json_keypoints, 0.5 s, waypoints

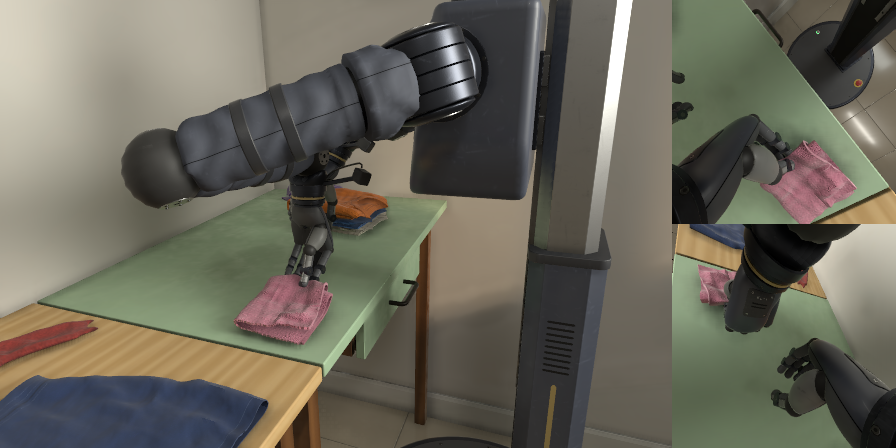R 350 -32 883, -7 -8 -99, 65 76 -10, 26, tips 15 26 124, 21 67 125, 5 67 125, -12 68 121, -27 70 109. L 294 139 843, 0 70 -72, 0 72 70, 2, tips 15 -36 125, 21 -52 126, 3 -53 127, -13 -47 122, -28 -49 109. Base. Camera -75 823 1201, 39 -87 -31, -92 -40 -4
{"right": {"points": [358.2, -23.1, 1002.2, 335.3, -49.7, 885.1, 364.9, -14.9, 880.4], "thumb": [14.7, 26.3, 124.1], "index": [21.1, 67.2, 125.5], "middle": [4.5, 67.2, 125.5], "ring": [-12.4, 67.8, 121.3], "little": [-27.3, 70.0, 109.4]}, "left": {"points": [293.4, 55.4, 929.4, 293.8, 146.7, 850.7, 293.8, 131.2, 835.7], "thumb": [14.5, -35.8, 124.6], "index": [20.9, -52.3, 126.2], "middle": [3.2, -52.6, 126.8], "ring": [-12.7, -46.9, 121.7], "little": [-27.5, -48.8, 109.3]}, "base": [0.0, 0.0, 0.000]}

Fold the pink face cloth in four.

{"right": {"points": [358.2, -23.2, 1002.1, 335.2, -49.9, 885.1, 365.0, -14.9, 880.4], "thumb": [14.6, 26.4, 124.1], "index": [21.1, 66.9, 125.2], "ring": [-13.0, 67.8, 121.3], "little": [-27.2, 70.1, 109.4]}, "left": {"points": [292.6, 45.2, 918.3, 293.2, 135.8, 839.0, 293.1, 121.4, 825.1], "thumb": [21.0, -79.4, 100.1], "index": [18.9, -27.2, 113.3], "middle": [5.3, -36.7, 117.8], "ring": [-12.1, -46.6, 122.0], "little": [-27.4, -49.3, 109.2]}}
